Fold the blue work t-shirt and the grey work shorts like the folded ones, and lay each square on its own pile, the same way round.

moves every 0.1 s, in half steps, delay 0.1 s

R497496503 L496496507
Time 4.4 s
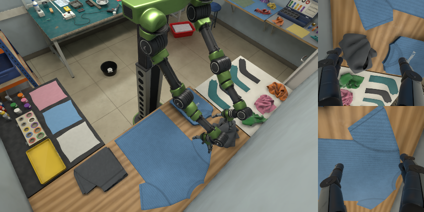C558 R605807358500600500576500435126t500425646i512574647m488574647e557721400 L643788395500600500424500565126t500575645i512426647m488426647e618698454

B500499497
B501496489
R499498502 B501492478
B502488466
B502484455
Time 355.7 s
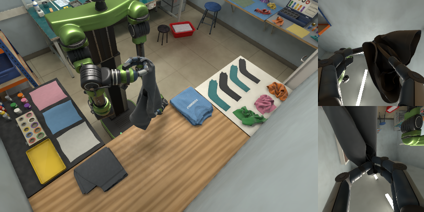C558 R498637385555520581418500557000t500494642i512511646m488510646e442709369 L498774407422450462553482417082t500550645i512450647m488450647e487779512

L470478490
L472480489m500499500
L472480489
L476484490
L481486493
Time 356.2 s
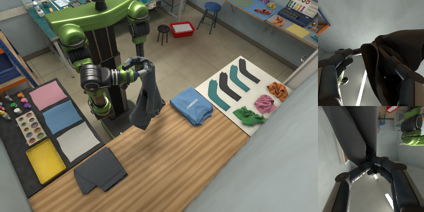C558 R498637385555520581418500557000t500494642i512511646m488510646e442709369 L492770404422450462553482417083t500551645i512450647m488450646e485779513

L487490498
L492492500
L496496501
hold
hold
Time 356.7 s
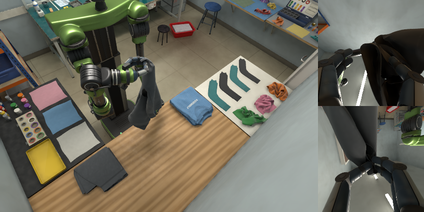C558 R498637385555520581418500557000t500494642i512511646m488510646e442709369 L489768403422450462553482417083t500551645i512450647m488450647e485779514

hold
hold
hold
hold
hold
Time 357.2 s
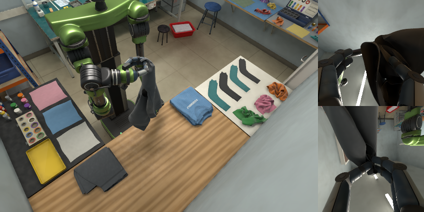C558 R498637385555520581418500557000t500494642i512511646m488510646e442709369 L489768402422450462553482417083t500551645i512450647m488450647e485779514

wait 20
Lt500494500i500504500m500504500
Lt500497500i500503500
Lt500492500i500505500m500506500
Lt500498500m500504500
Lt500495500i500503500m500503500
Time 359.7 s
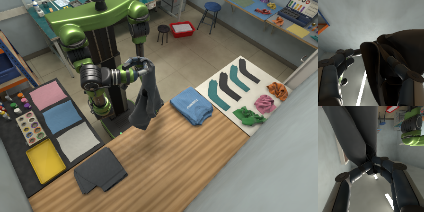C558 R498637385555520581418500557000t500494642i512511646m488510646e442709369 L489768402422450462553482417075t500546645i512454647m488453647e485779514

Lt500490499i500508499m500508499
Lt500497500i500502500m500502500
Lt500492499i500507500m500508500
Lt500500501i500501500m500501500
Lt500498500i500504500m500504500
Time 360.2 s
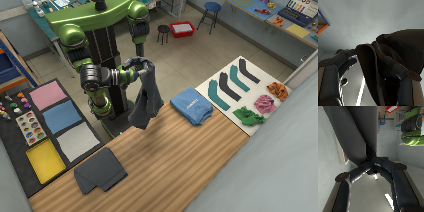C558 R498637385555520581418500557000t500494642i512511646m488510646e442709369 L489768402422450462553482417061t500538645i512460647m488460646e485779514

Lt500496500i500503500m500503500
Lt500490498i500507499m500507499
Lt500486497i500510498m500510498
Lt500485497i500512498m500512498
Lt500490498i500509499m500509499
